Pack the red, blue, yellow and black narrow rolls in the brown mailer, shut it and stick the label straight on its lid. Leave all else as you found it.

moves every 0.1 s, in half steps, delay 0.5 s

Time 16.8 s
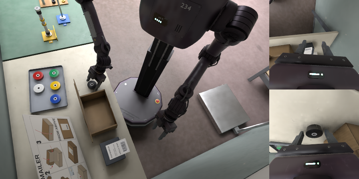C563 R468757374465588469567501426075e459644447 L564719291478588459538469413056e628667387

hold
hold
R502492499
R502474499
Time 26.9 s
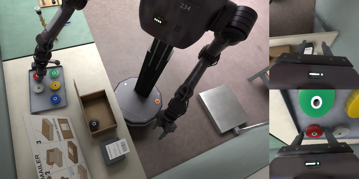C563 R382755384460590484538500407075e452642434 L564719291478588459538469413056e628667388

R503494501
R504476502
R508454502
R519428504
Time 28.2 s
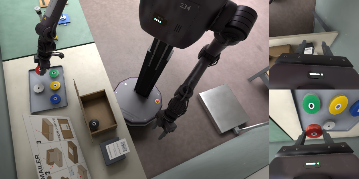C563 R395735384459590483539500408058e447623450 L564719291478588459538469413056e628667388

R606490494499498503500
R606490489499496503500
R602490480498494501500
R599492468500494500500
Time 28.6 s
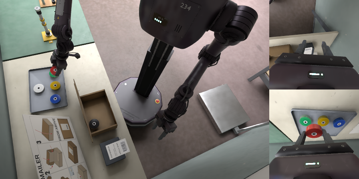C563 R418732383458589481541500409058e446617453 L564719291478588459538469413056e628667388

R591494453500494500500
R585496440500494500500e526572478
R576500427500494500500e529576464
R563502414501492497500e532578454
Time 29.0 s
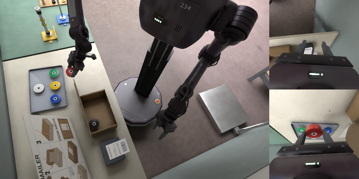C563 R441730381458588480543500410058e448619455 L564719291478588459538469413056e628667388

R551504408501492497500e538576448
R540504406501492497500e541572443
R536504406501492497500
R531502409501492497500
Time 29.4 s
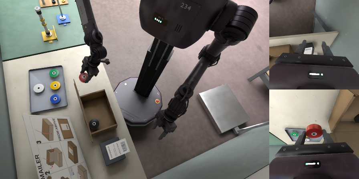C563 R461729371459588478547500412058e453632453 L564719291478588459538469413056e628667387

R525502430
R518502454501496497500
R510500479
hold
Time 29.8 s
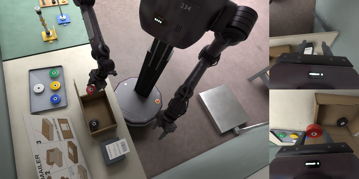C563 R472730350461589476553500415058e461649441 L564719291478588459538469413056e628667387

hold
hold
hold
hold
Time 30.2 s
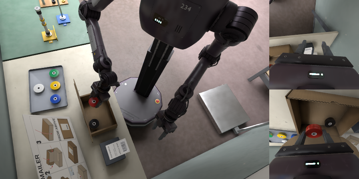C563 R477731334464590476556500417058e468658430 L564719291478588459538469413056e628667388

hold
R501500502
hold
hold
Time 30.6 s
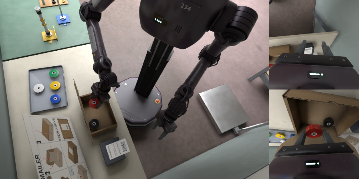C563 R477731334465590475557500418058e469658429 L564719291478588459538469413056e628667388

hold
R492518496499500503500
R485542488
R479564480
R476574478
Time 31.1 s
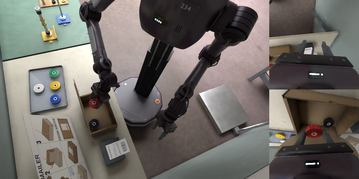C563 R477732334465590475557500418058e469658429 L564719291478588459538469413056e628667388

R482564483
R490548492
R495538496
R498532497500500500511
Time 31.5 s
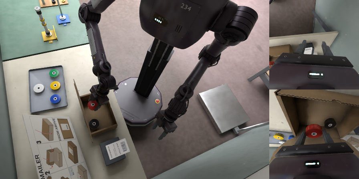C563 R475738332463590475556500417058e468658427 L564719291478588459538469413056e628667388

R500518500
R501504502
Re495496496
hold
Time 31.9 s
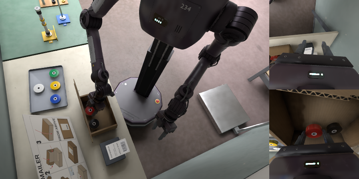C563 R471751328463590476556501417058e470660420 L564719291478588459538469413056e628667388

hold
R501494502
R509478506
R519456514
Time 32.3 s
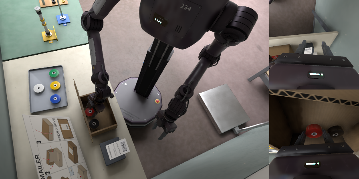C563 R470755328464590476556501417062e472661418 L564719291478588459538469413056e628667388

R529432526
R532414537498500501506
R525414555
R510428573500498500500
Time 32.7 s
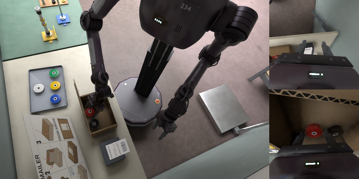C563 R471754328463590476556501417069e471661417 L564719291478588459538469413056e628667388

R489456587501494502500e459448571
R472480598499490503500
R463492602499490503500
R463496602498490501500
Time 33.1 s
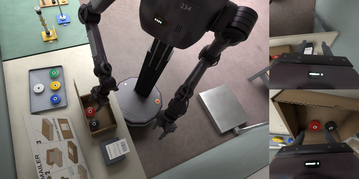C563 R476741333464590475557500418069e468658426 L564719291478588459538469413056e628667388

R463498602498488501500
R463498602499488503500
R463498602499490503500
R460498599497490502500
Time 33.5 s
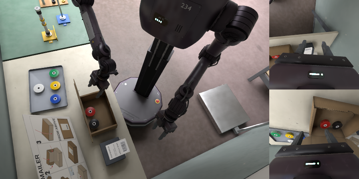C563 R474730354464589473561500421075e459647441 L564719291478588459538469413056e628667388

R453498594498488501500
R444498578501484502500
R431500522503482501500
R424500466505484497500
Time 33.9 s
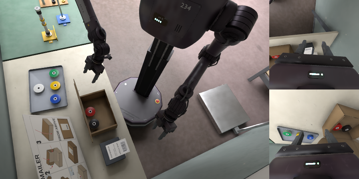C563 R466730374465589469567500426075e449625452 L564719291478588459538469413056e628667388

R429500430507486496500
R438498414508488497500
R444498410507488496500
R445498411507488496500
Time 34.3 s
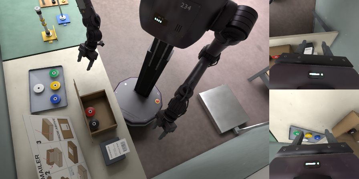C563 R454730395469588465575501434075e445607454 L564719291478588459538469413056e628667387

R445498411507488496500
R445500411507488496500
R447516418508490497500e505572439
R457532428506490498500
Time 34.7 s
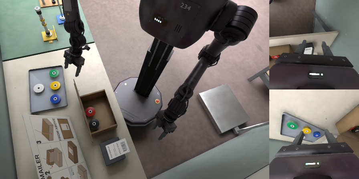C563 R438730379475591466582501442075e444607452 L564719291478588459538469413056e628667387

R476540453
R492540484
R499522498500500500500
hold
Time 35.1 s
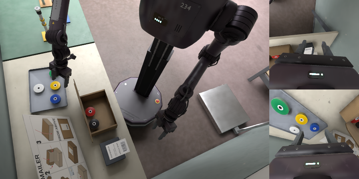C563 R424731360481593468587500450075e444621446 L564719291478588459538469413056e628667388

hold
hold
R500520493
R497540485
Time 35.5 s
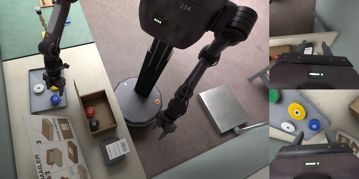C563 R419740351484594470588500453075e446633434 L564719291478588459538469413056e628667388

R495550482
R493550483
R496546486
R495534489
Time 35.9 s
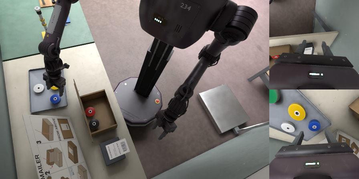C563 R419740351484594469588500453075e446633434 L564719291478588459538469413056e628667388

R499518496
hold
hold
R501496502500500500470
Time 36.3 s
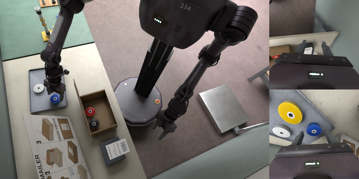C563 R417752347484594470589500454075e450641426 L564719291478588459538469413056e628667388

hold
hold
R503498501
hold
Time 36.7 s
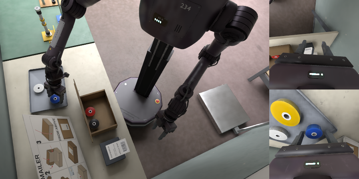C563 R416756346484594469589500454075e452644422 L564719291478588459538469413056e628667388

hold
hold
hold
R503494501
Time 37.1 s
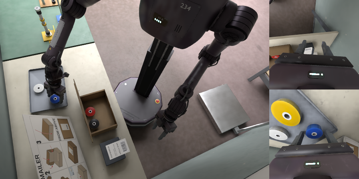C563 R416756346484594469589500454071e452644422 L564719291478588459538469413056e628667388

R502476503
R504454507
R512428514498502501500
R519414528
R532424551497504502500e474436568
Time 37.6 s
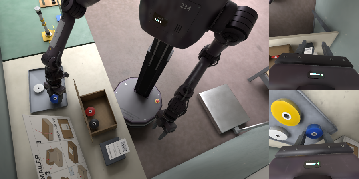C563 R416756346484594470589500454058e452644422 L564719291478588459538469413056e628667388

R547446570497508502500
R556468580495510503500
R559482584495510503500
R559490588494510502500
